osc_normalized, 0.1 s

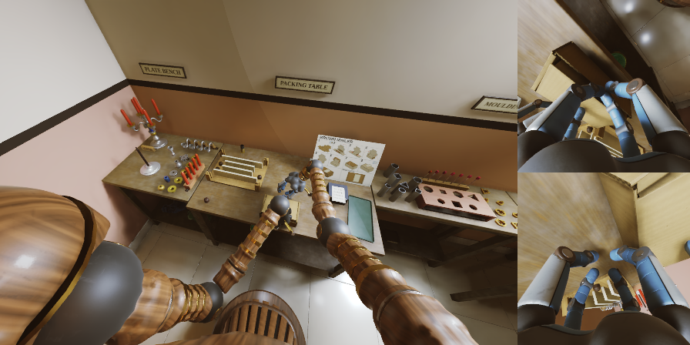R 771 18 837, -9 49 -87, -24 83 50, 33, tips 0 -26 179, 30 0 180, 0 27 179, -27 0 179. L 565 23 861, 27 -1 -96, -96 0 -27, 70, tips 0 17 179, 7 -2 177, 0 -73 179, -6 -2 177. Base. Camera 108 19 1756, 64 16 -75, 24 -97 0

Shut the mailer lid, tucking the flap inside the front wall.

[0.000, 0.000, 0.000, 0.000, 0.000, 0.000, 0.66, 0.000, 0.000, 0.000, -0.006, 0.000, -0.004, 0.000, 0.000, 0.000, 0.000, 0.000, 0.000, 0.000, 0.000, 0.000, 0.000, 0.000, 0.000, 0.44, 0.000, 0.000, 0.000, -0.005, 0.009, -0.003, 0.001, 0.015, -0.003, -0.016, 0.010, 0.007, 0.000, 0.000, 0.000]
